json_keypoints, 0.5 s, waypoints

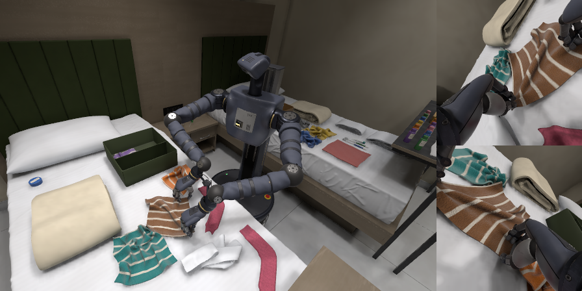R 548 -56 601, 0 0 -100, 84 -54 0, 31, tips 15 23 125, 21 70 125, 4 69 125, -13 70 121, -27 72 110. L 671 107 637, 7 8 -99, -74 67 1, 0, tips 17 -39 125, 22 -53 126, 5 -49 126, -13 -47 122, -28 -49 110. Base. Camera 1055 478 1437, -68 -47 -56, -60 79 7
{"right": {"points": [548.5, -55.8, 720.8, 526.8, -41.9, 600.9, 570.0, -69.4, 600.8], "thumb": [14.8, 23.5, 124.6], "index": [20.9, 70.3, 125.1], "middle": [4.5, 69.1, 125.0], "ring": [-12.6, 70.2, 121.5], "little": [-27.4, 72.4, 109.6]}, "left": {"points": [662.8, 96.7, 756.2, 663.3, 113.4, 637.0, 678.1, 100.0, 636.8], "thumb": [17.1, -38.9, 125.2], "index": [22.3, -52.8, 126.4], "middle": [5.0, -49.2, 125.7], "ring": [-12.9, -46.8, 121.9], "little": [-27.9, -48.6, 109.5]}, "base": [0.0, 0.0, 0.000]}

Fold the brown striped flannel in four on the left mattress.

{"right": {"points": [548.6, -56.1, 710.8, 526.2, -41.7, 590.9, 570.5, -69.6, 590.8], "thumb": [15.4, 24.2, 124.5], "middle": [3.5, 71.1, 125.0], "ring": [-12.8, 69.7, 121.3], "little": [-27.7, 73.0, 109.8]}, "left": {"points": [661.9, 97.8, 756.9, 663.4, 113.7, 637.5, 678.2, 100.3, 637.6], "thumb": [21.4, -82.4, 100.3], "index": [17.7, -24.7, 112.0], "middle": [5.4, -37.1, 118.5], "ring": [-12.9, -46.7, 121.9], "little": [-27.8, -49.4, 109.5]}, "base": [1.0, 0.0, 0.000]}
